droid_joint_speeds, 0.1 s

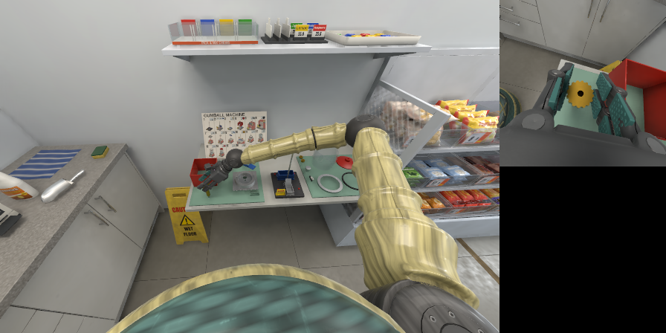R joints 92 37 67 108 98 23 -18, 707 72 121, 13 71 -69, 98 -18 0, 40. Torso joints 769. Base. Head -14 44. Camera 131 -20 761, 70 -17 -70, -24 -97 0

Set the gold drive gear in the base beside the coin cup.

[0.10, 0.22, 0.12, 0.11, 0.25, 0.19, -0.21, 0.75, -0.001, 0.000, 0.000, 0.00, 0.00, 0.00]
